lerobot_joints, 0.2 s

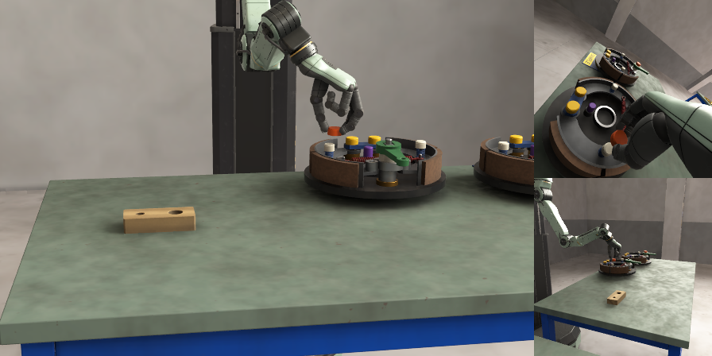R joints -12 26 88 35 -99 -60, 602 232 975, -1 -1 -100, 14 99 -1, 24, tips 19 35 148, 31 79 150, 8 78 149, -13 51 67. Torso joints 734. Base. Camera 2466 185 1349, -96 -5 -26, -6 100 0
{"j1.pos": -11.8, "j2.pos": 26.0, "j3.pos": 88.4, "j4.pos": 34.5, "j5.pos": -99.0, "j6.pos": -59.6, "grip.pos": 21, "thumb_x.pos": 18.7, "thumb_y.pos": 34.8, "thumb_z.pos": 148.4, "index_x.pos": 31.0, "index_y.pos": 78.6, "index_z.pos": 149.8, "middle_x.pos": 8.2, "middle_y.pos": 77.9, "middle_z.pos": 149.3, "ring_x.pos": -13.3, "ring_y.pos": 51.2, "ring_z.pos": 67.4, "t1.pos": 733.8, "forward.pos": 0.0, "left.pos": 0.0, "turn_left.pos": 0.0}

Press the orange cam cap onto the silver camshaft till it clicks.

{"j1.pos": -16.1, "j2.pos": 32.2, "j3.pos": 80.0, "j4.pos": 33.3, "j5.pos": -94.3, "j6.pos": -57.6, "grip.pos": 8, "thumb_x.pos": 22.2, "thumb_y.pos": 63.8, "thumb_z.pos": 138.3, "index_x.pos": 28.6, "index_y.pos": 63.6, "index_z.pos": 145.1, "middle_x.pos": 7.6, "middle_y.pos": 65.6, "middle_z.pos": 144.4, "ring_x.pos": -13.3, "ring_y.pos": 50.7, "ring_z.pos": 67.7, "t1.pos": 733.8, "forward.pos": -0.2, "left.pos": 0.0, "turn_left.pos": 0.0}
